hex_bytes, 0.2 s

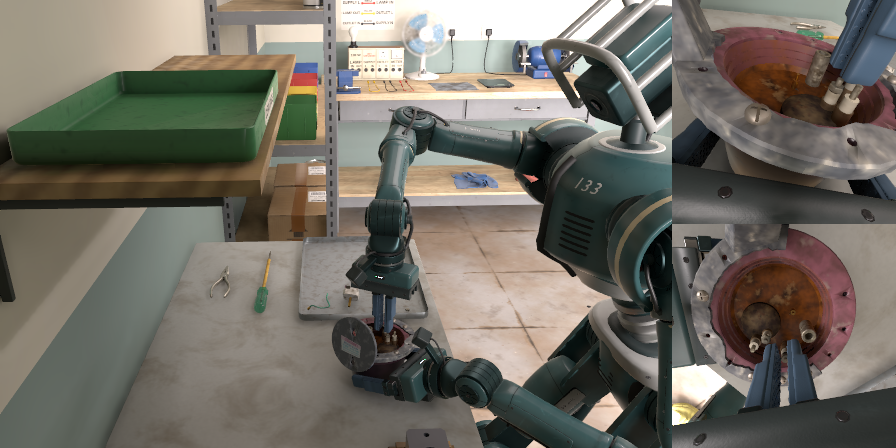R 82 605 955, 0 100 0, -90 0 44, 9. L 71 679 926, -73 29 61, 64 -2 77, 99. Base. Camera 703, 0 39 92, 100 1 0

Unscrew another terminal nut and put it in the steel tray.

7FB7F57FF8078073A5F0D800800800800800800312800800800
